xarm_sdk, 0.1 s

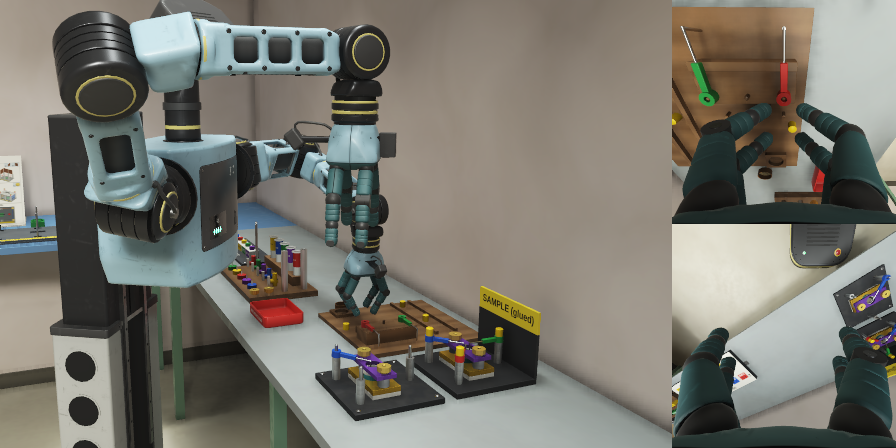R 389 -271 381, 0 0 -100, 0 100 0, 112, tips 19 -66 131, 19 66 131, -19 66 131, -19 -66 131. L 331 308 80, -6 9 -99, -85 -53 1, 25, tips 19 20 131, 19 -21 131, -19 -20 131, -19 21 131. Base. Camera 509 -1156 566, -16 97 -20, 99 16 1
right.set_servo_cartesian([389.2, -270.7, 381.1, 180.0, -0.1, -180.0])
right.set_gripper_position(850)
right.move_thumb(18.6, -65.9, 131.2)
right.move_index(18.6, 65.7, 131.2)
right.move_middle(-18.6, 65.7, 131.2)
right.move_ring(-18.6, -65.7, 131.2)
left.set_servo_cartesian([330.8, 308.1, 79.7, 179.6, 6.1, -58.3])
left.set_gripper_position(190)
left.move_thumb(18.8, 20.3, 131.0)
left.move_index(18.6, -20.8, 131.3)
left.move_middle(-18.6, -20.2, 130.8)
left.move_ring(-18.6, 20.7, 130.9)
base.move(0.0, 0.0, 0.0)

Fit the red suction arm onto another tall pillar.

right.set_servo_cartesian([389.2, -270.5, 381.2, 179.9, -0.1, -180.0])
left.set_servo_cartesian([330.7, 308.6, 74.2, 179.6, 6.1, -58.3])
left.set_gripper_position(192)
left.move_thumb(18.8, 20.9, 131.0)
left.move_index(18.6, -21.1, 131.2)
left.move_middle(-18.6, -19.7, 130.6)
left.move_ring(-18.6, 20.8, 130.8)
base.move(-0.3, 0.1, 0.0)
